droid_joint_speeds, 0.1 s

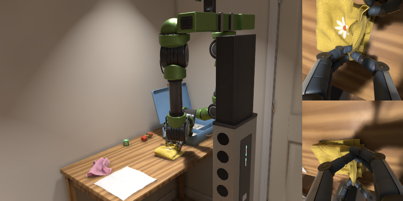R joints 1 -2 87 56 -92 88, 429 -100 50, -8 27 -96, 0 -96 -27, 0, tips 0 -1 139, 12 1 142, -12 9 145. L joints -63 -5 95 -9 -58 157, 321 -95 50, 32 27 -91, 18 -96 -22, 0, tips 0 4 140, 12 -8 144, -12 -8 144. Torso joints 745. Base. Camera -714 1196 782, 68 -69 -24, -72 -69 -5

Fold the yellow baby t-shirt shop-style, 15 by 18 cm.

[0.03, 0.01, -0.03, 0.00, -0.02, -0.03, 1.00, 0.000, -0.021, 0.025, 0.000, 0.015, 0.013, 0.000, 0.018, 0.016, 0.00, 0.04, -0.05, 0.00, 0.01, 0.01, 1.00, 0.000, 0.039, 0.040, 0.000, -0.033, 0.025, 0.000, -0.037, 0.030, 0.000, 0.000, 0.000, 0.00]
